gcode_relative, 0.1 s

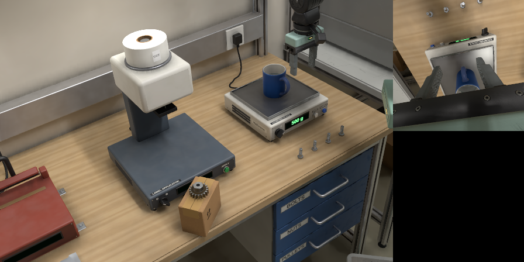R 536 -284 238, 0 0 -100, 70 71 0, 65. Camera 526 963 950, 23 -76 -60, -97 -21 -10

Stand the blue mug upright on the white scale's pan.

G91 G1 X-0.3 Y0.6 Z0.7
